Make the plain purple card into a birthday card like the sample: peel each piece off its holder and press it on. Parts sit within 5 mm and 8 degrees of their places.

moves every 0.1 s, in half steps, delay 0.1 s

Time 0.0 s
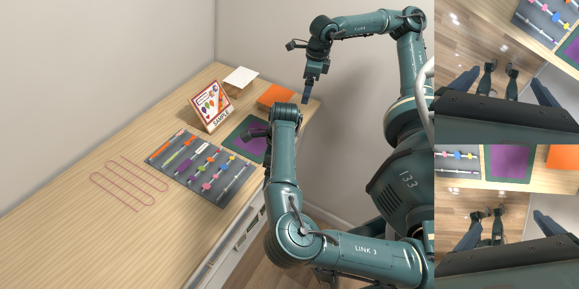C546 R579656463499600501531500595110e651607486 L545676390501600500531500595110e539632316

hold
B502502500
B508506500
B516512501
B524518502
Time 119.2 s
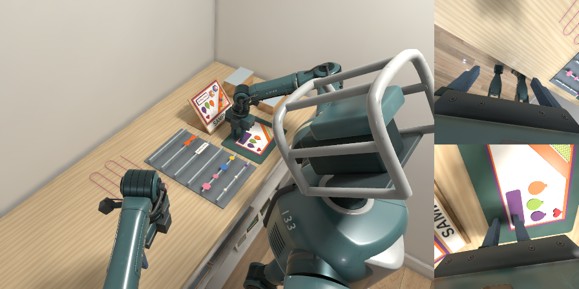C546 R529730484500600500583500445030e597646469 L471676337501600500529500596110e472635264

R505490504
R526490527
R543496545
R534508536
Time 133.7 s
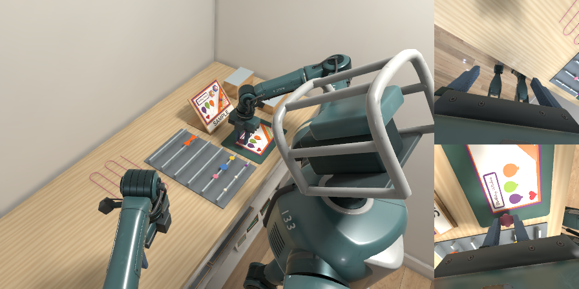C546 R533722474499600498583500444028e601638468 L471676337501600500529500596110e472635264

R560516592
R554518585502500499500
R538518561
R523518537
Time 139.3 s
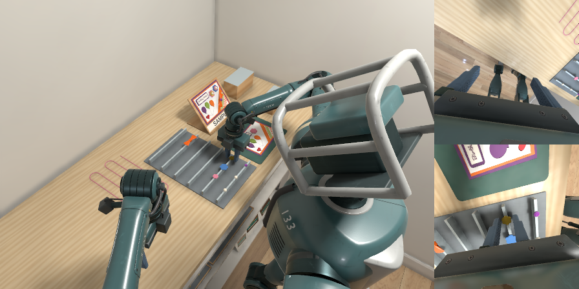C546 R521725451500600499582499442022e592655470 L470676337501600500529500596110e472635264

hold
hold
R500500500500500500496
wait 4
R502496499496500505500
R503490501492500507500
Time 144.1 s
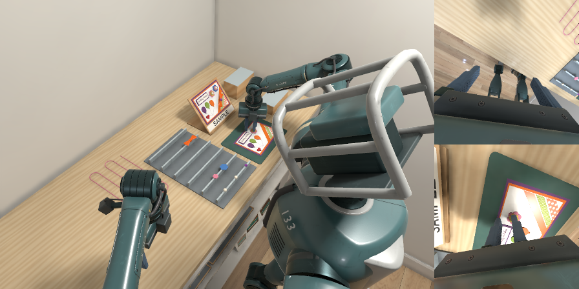C546 R542728496500600500600500496022e602637467 L470676337501600500529500596110e472635264

R483460432499518498500
R475476409499524498500e510488494
R471488399500526500500e502502499
R470496393498526501500
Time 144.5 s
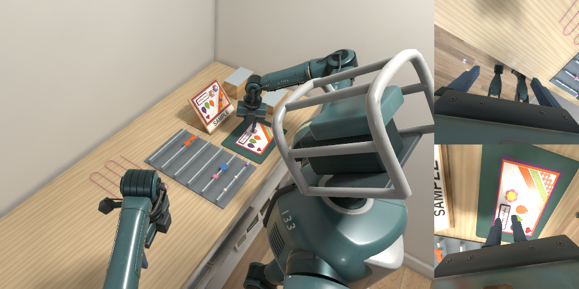C546 R539720484501600500599499485022e604633466 L470676337501600500529500596110e472635264

R471496390498526501500
R472498392499524498500
R470498393499524498500
R470500393499526498500
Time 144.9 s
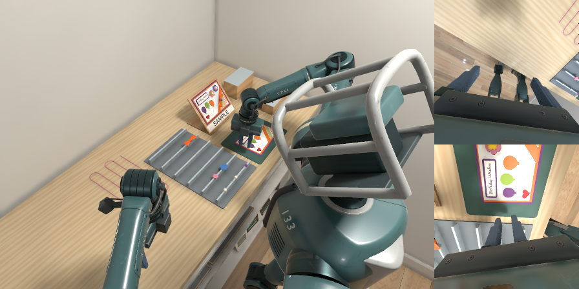C546 R533720461500600500594500467022e602636467 L471676337501600500529500596110e472635264

R471500395500526500500
R471502399500524500500
R472502408500522500500
R480502431500518500500
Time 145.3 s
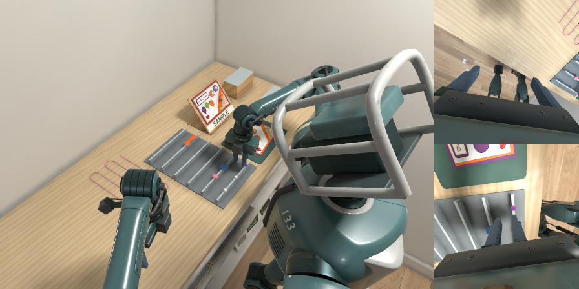C546 R527720439500600500587500450022e594652470 L471676337501600500529500596110e472635264

R487500457500512500500
R496500480
hold
hold
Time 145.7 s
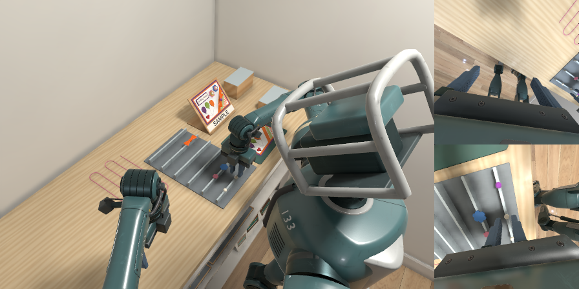C546 R524720428500600500582500442022e586664470 L471676337501600500529500596110e472635264

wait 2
R500514500
R500528500
R499528498
R500518500
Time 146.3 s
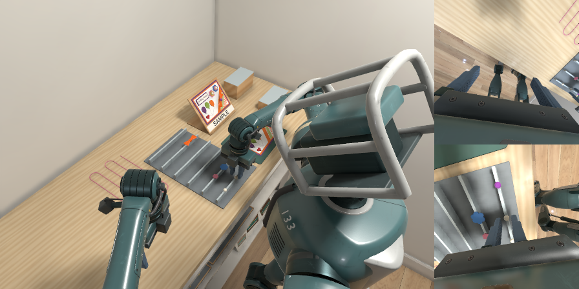C546 R524723428500600500582500443022e586664469 L471676337501600500529500596110e472635264

hold
R500502500
hold
R500500500500500500487
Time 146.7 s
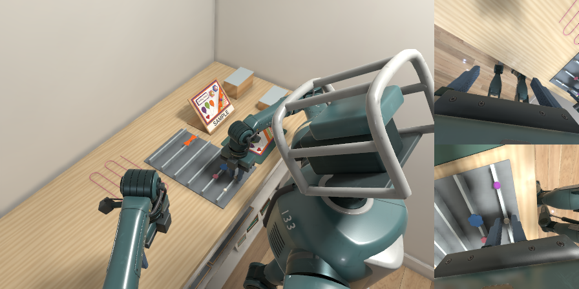C546 R524725428500600500582500443022e586665469 L471676337501600500529500596110e472635264

hold
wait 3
R500500500500500500497
hold
hold
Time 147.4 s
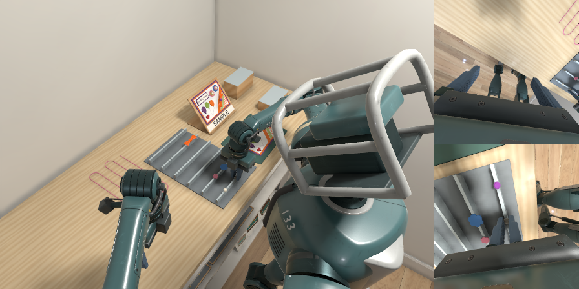C546 R524725428500600500582500443011e586665469 L470676337501600500529500596110e472635264

R500496500495500503500
R503492501490500506500
R507480512
R513470532
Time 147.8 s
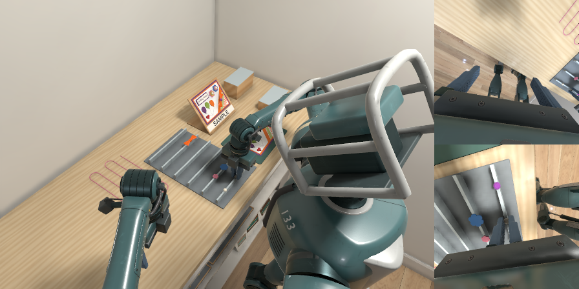C546 R524724429498600496582499443011e589662470 L470676337501600500529500596110e472635264

R521478562
R528492587502500499500
R531500597502498499500
R532502599502498499500
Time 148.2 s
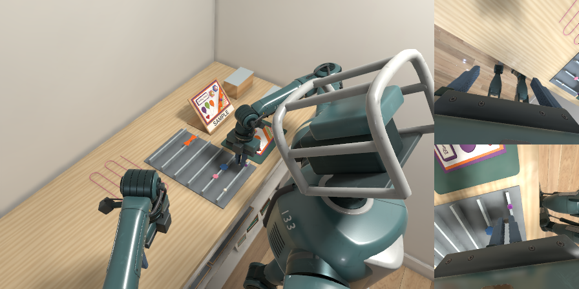C546 R529720443498600496582500443011e597647469 L471676337501600500529500596110e472635264

R533504601502498499500e527440483
R535504600e525456484
R533504601503498501500
R532506599504498500500
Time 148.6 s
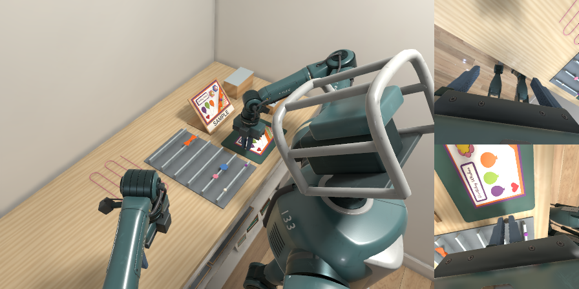C546 R536721464499600497583499445011e603633466 L471676337501600500529500596110e472635264

R532508599503498498500
R534508598
R531512593502498499500
R527516581
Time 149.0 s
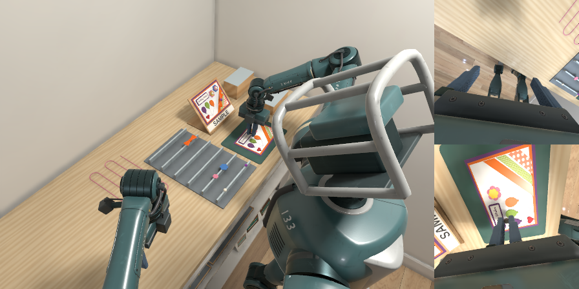C546 R543722485500600499584499446011e605630465 L470676337501600500529500596110e472635264

R519518558502498499500
R512516534
R506508515
hold
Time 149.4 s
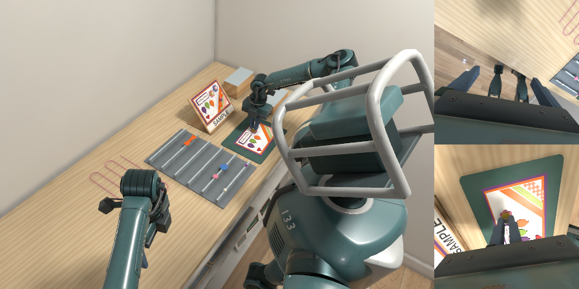C546 R546726496500600499585499447011e604633466 L470676337501600500529500596110e472635264

hold
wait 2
R500508500
R500514500502502499500
R500516500
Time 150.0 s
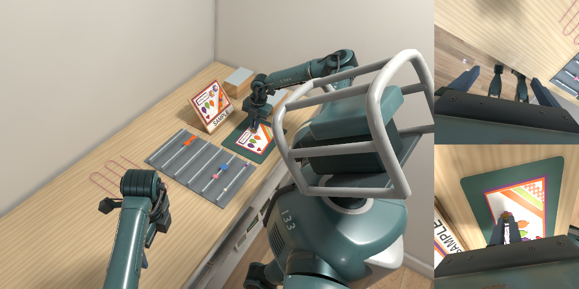C546 R546726496500600499585500447011e604633466 L471676337501600500529500596110e472635264

R500510500
R500504500
R500502500500500500505
hold
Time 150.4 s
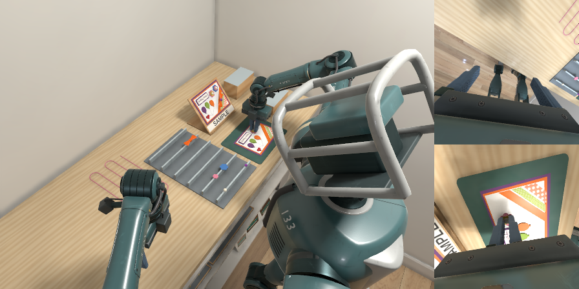C546 R546728496501600500584500446011e603634466 L470676337501600500529500596110e472635264

R500498500
R500488500
R498480501
R490484506
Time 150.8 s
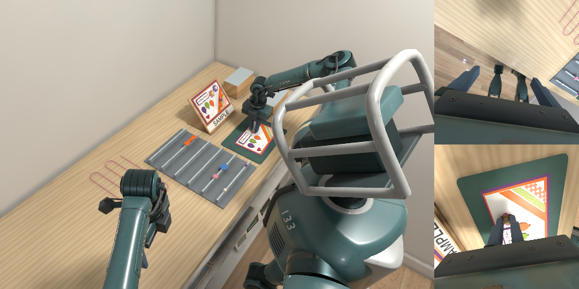C546 R546728496501600500584499446016e603634466 L470676337501600500529500596110e472635264

R481496511
R485510510
R493518504
R500514500
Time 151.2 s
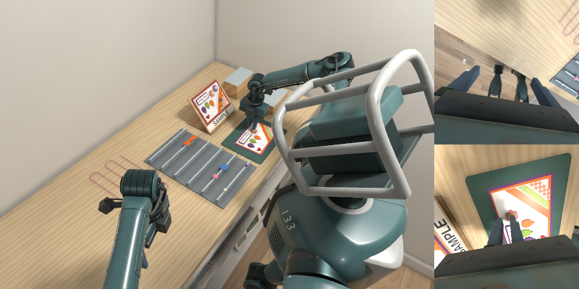C546 R544726497501600500584500446016e602636467 L470676337501600500529500596110e472635264

hold
hold
R502488499
R499468494500500500524
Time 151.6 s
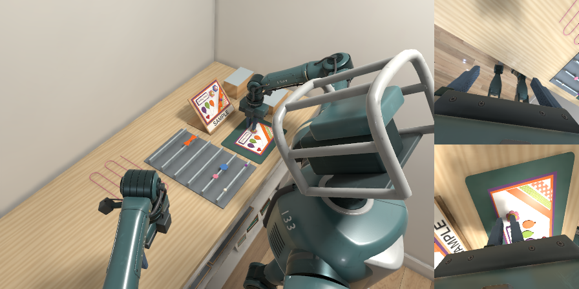C546 R544727497501600500584499446016e602636467 L471676337501600500529500596110e472635264

R483460470501500502500
R468468442
R457482423500502500500
R454494413
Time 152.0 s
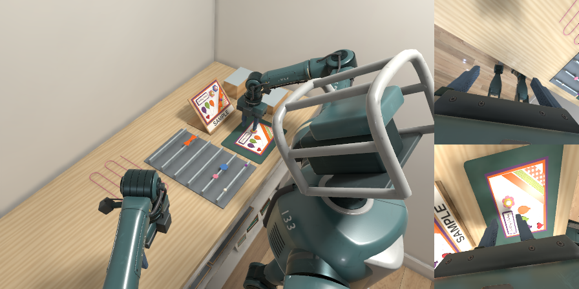C546 R539720489500600501584500446040e603633466 L471676337501600500529500596110e472635264

R451500408
R451500408
R451500408497502499500
R451502408
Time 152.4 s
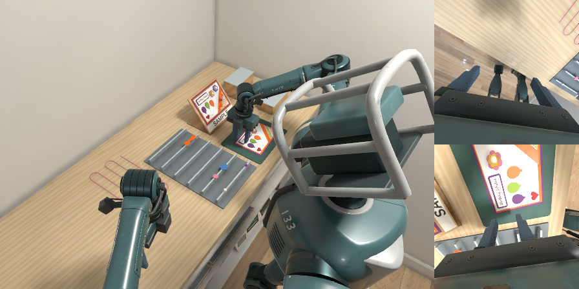C546 R529720470500600501583500445040e601638468 L470676337501600500529500596110e472635264

R449502409500502500500
R450502411
R453502416500502500500
R459502427e446572498
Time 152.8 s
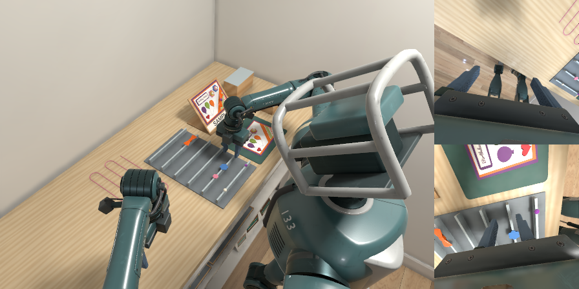C546 R519720451500600500582500443040e592655470 L471676337501600500529500596110e472635264

R469502444e455546497
R481500465e468532495
R491500484500500500500e485516497
hold
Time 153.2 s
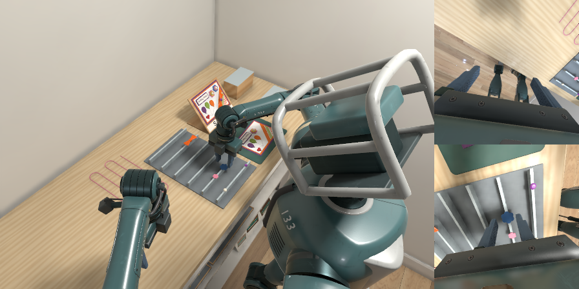C546 R513721440500600500582500442040e583666469 L470676337501600500529500596110e472635264

R500500500
hold
hold
R502512499500502500500
R502524499500504500500
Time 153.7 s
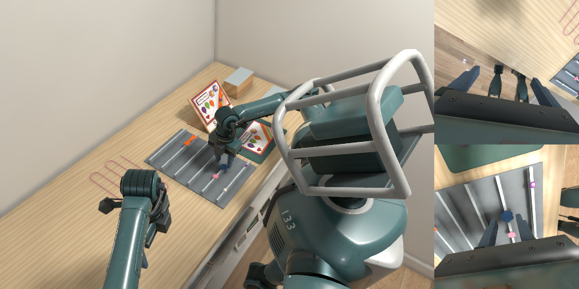C546 R513721440500600500582500442040e582667469 L471676337501600500529500596110e472635264

R502524499
R500518500
hold
hold
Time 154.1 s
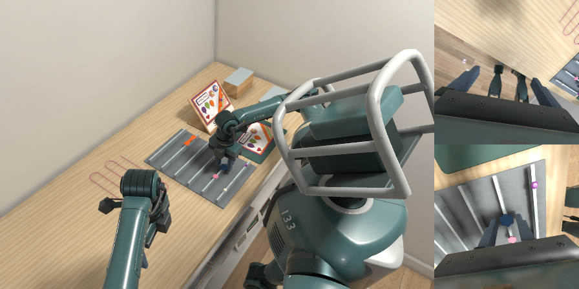C546 R514725440500600500581500441040e583668469 L470676337501600500529500596110e472635264

hold
R500500500500500500484
hold
hold
hold
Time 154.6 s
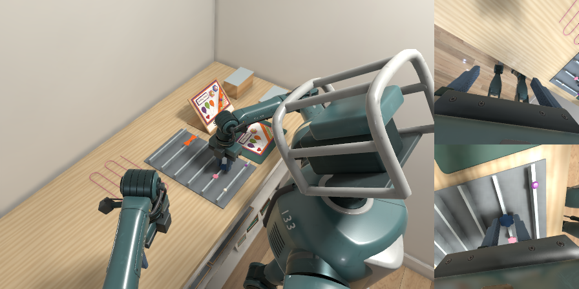C546 R514725440500600500581500441029e583668469 L470676337501600500529500596110e472635264

hold
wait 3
R502496499496500505500
R503492501492500507500
R510478513
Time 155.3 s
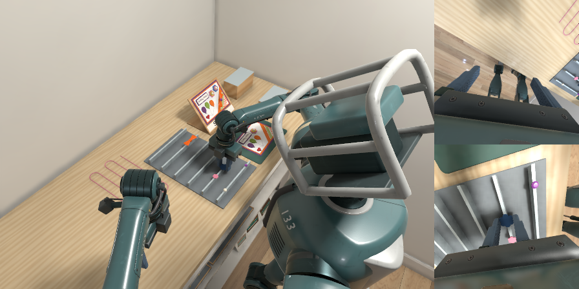C546 R514725440499600499581500441028e584667469 L470676337501600500529500596110e472635264

R519470530498498501500
R534478557
R547494581
R551502593501498497500
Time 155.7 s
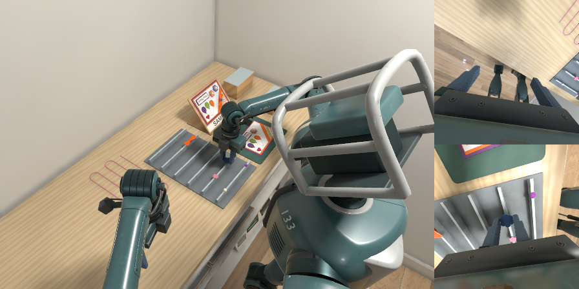C546 R518720446497600497581500442028e590657470 L470676337501600500529500596110e472635264

R552504594
R552504594502498499500
R555506595503498501500
R554508593503498498500
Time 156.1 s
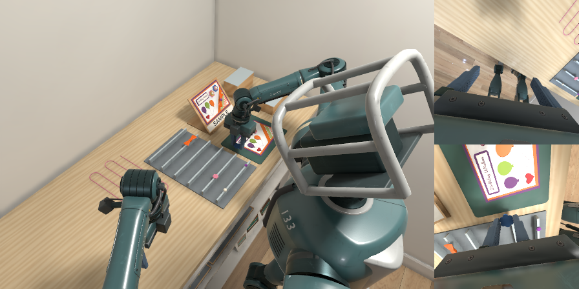C546 R528721466499600497582500443028e600640468 L470676337501600500529500596110e472635264

R551508593503498498500
R551510593
R551510593502498499500
R549512587502496499500
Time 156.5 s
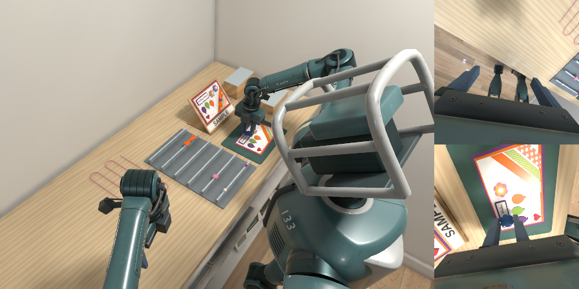C546 R539723486499600499583500445028e603632466 L470676337501600500529500596110e472635264

R544516579
R530518554
R518516533502500499500
R508510514
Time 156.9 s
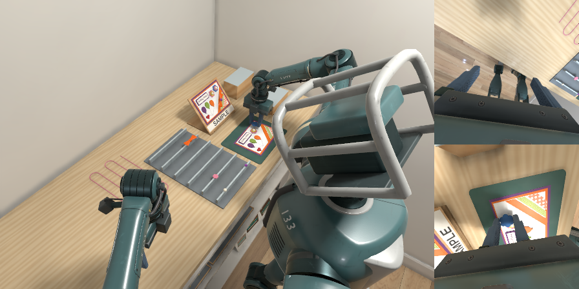C546 R548726502500600499584500446028e603633466 L471676337501600500529500596110e472635264

hold
hold
R500500500
hold
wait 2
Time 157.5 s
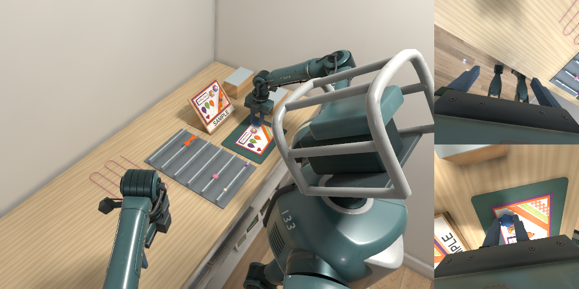C546 R549727504500600500584500446028e602634467 L470676337501600500529500596110e472635264

R500506500
R502512499
R502514499
R499510498
R499506498
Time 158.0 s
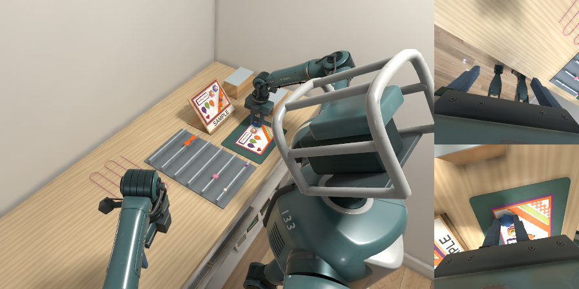C546 R549729504500600500584500446028e602635467 L470676337501600500529500596110e472635264

R500502500502500499510
R500500500502500499504
R500500500
hold
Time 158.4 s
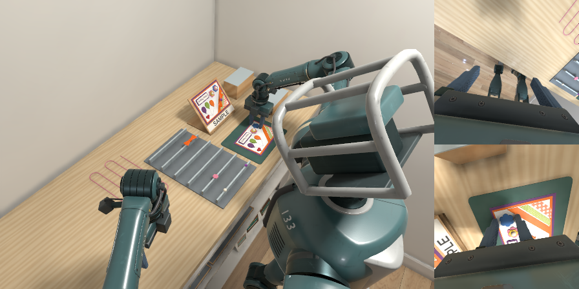C546 R549729504500600500584500446038e602635467 L471676337501600500529500596110e472635264

hold
R500494500
R497488502
R483490511
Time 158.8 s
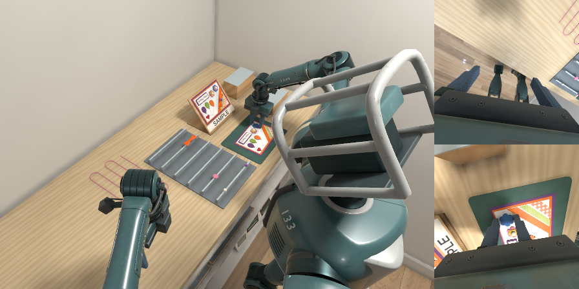C546 R549729504500600500584500446032e602635467 L470676337501600500529500596110e472635264

R470498521
R474510515
R490518506
R500514500
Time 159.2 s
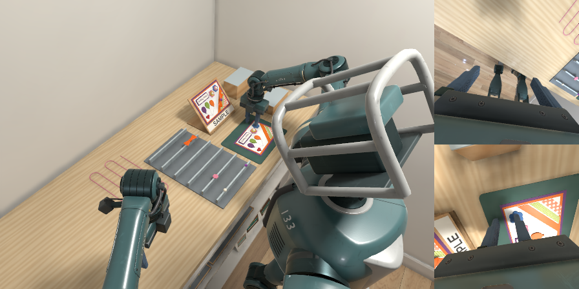C546 R545729506500600500584500446032e600640468 L470676337501600500529500596110e472635264

hold
hold
R500488500
R500468496
R486456471
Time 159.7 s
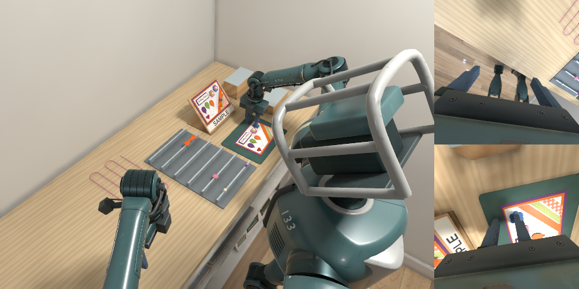C546 R545729506501600500584499446032e600640468 L470676337501600500529500596110e472635264

R470460441
R459476422
R454488413498502501500
R453496407
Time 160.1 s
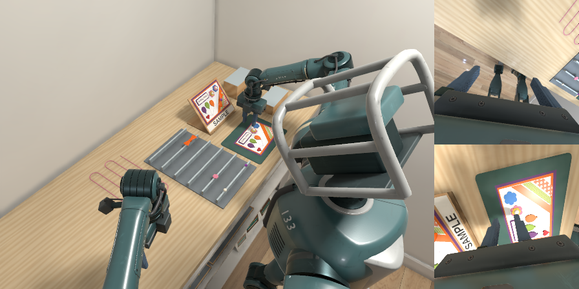C546 R540721496500600501584500446032e602635467 L470676337501600500529500596110e472635264

R452496405
R452496405500502500500
R452496405
R451498408
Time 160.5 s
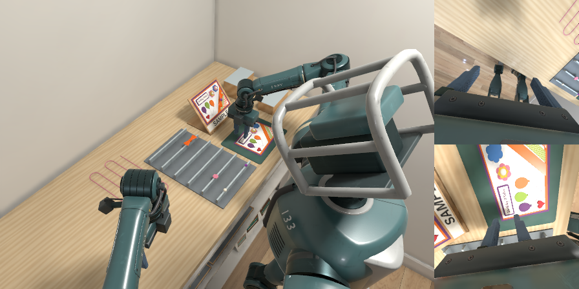C546 R530720476500600500583500445032e600639468 L470676337501600500529500596110e472635264

R451498408
R451500408
R451500408499502498500e445588503
R451502408
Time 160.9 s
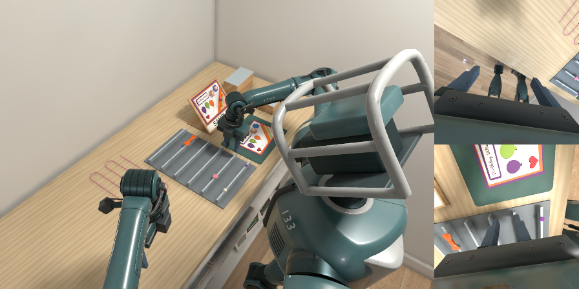C546 R520720457500600500583501444032e593654470 L471676337501600500529500596110e472635264

R451500408
R456502412500500500500
R460502424
R471502443
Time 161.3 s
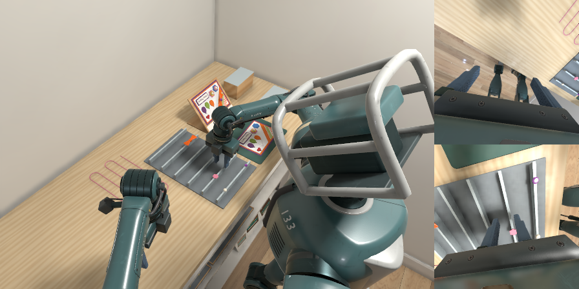C546 R510720438500600500582500443032e578671468 L470676337501600500529500596110e472635264

R482500464
R491500484
R497502495500502500500
hold
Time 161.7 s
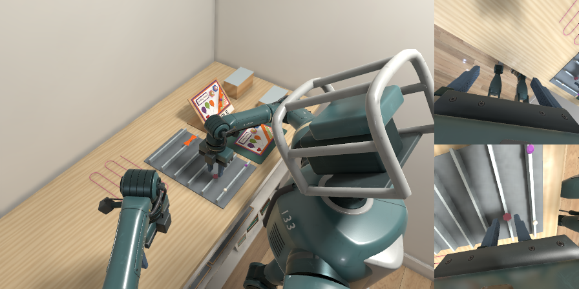C546 R506720429500600500582500443032e570677465 L470676337501600500529500596110e472635264

hold
hold
R502512499
R501526497500502500500
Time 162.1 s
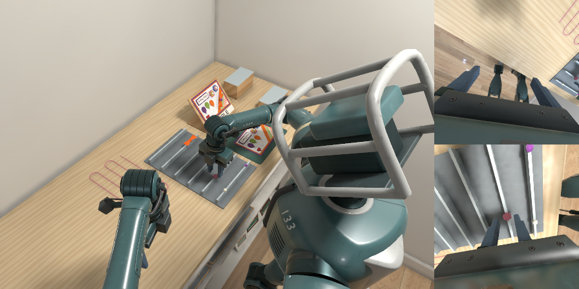C546 R505721429500600500581500442032e570678465 L471676337501600500529500596110e472635264

R501526497
R499518498
hold
hold
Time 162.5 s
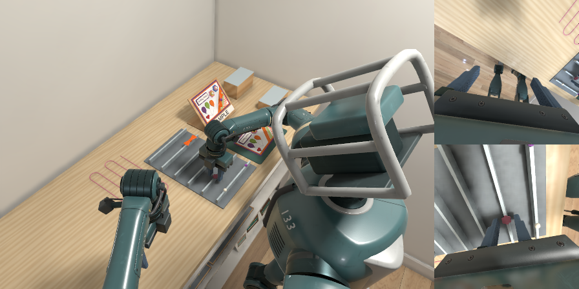C546 R506726428500600500581500441032e570679465 L470676337501600500529500596110e472635264

hold
R501500502500500500483
hold
R500500500
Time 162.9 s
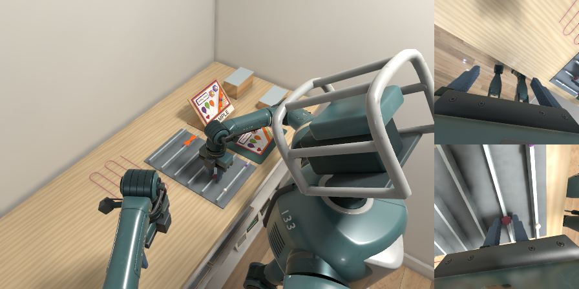C546 R506726429500600500581500441021e570679465 L470676337501600500529500596110e472635264

hold
hold
R500500500500500500495
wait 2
R502498499496500505500
R503492501490500508500
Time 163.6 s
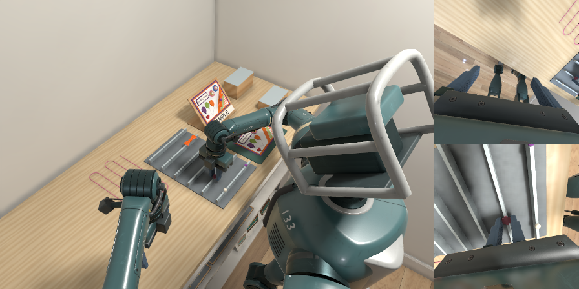C546 R506726428500600500581500441019e570679465 L470676337501600500529500596110e472635264

R510478515493494504500
R520470532498488501500
R535478558500482500500
R550492582502480499500
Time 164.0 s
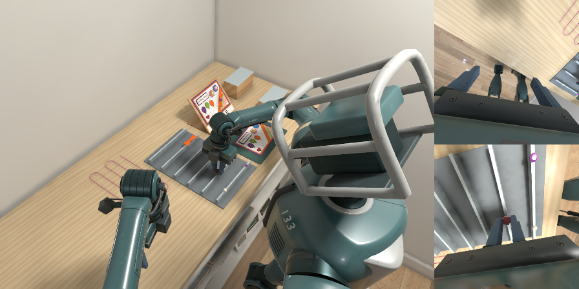C546 R508721433497600496584500446019e576674467 L470676337501600500529500596110e472635264

R557500594502480499500
R557502594502480499500
R555502595502480499500
R555502595502480499500
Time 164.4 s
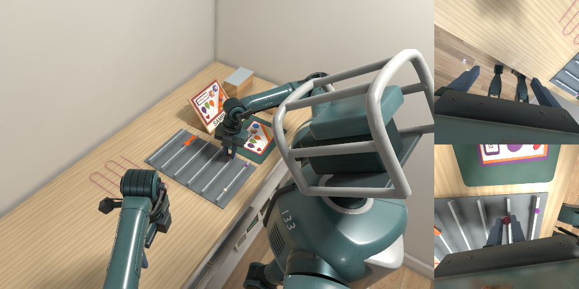C546 R520721453499600497591500460019e592656470 L471676337501600500529500596110e472635264

R555502595501478502500
R555504595503478501500
R555504595503480501500
R555506595502480499500
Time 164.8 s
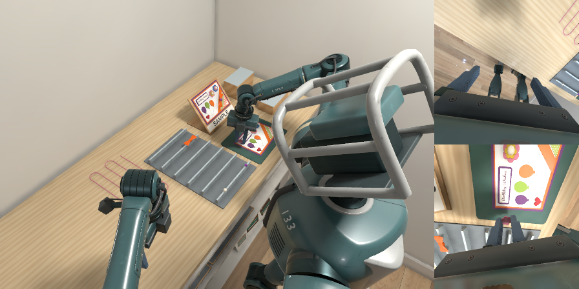C546 R531721473499600498597501475019e600638468 L471676337501600500529500596110e472635264

R557506594502478499500
R557508594503478498500
R552510590502480499500
R547514581502484499500
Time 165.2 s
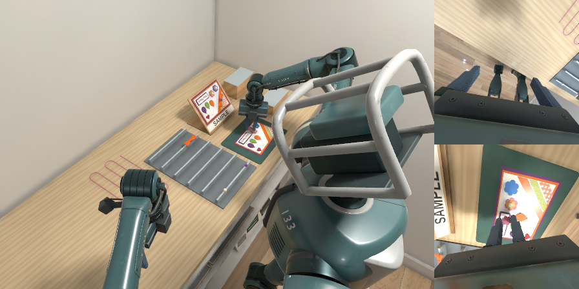C546 R543723493500600499599500489019e603631466 L471676337501600500529500596110e472635264

R534518557503490501500
R519516535
R509510516
hold
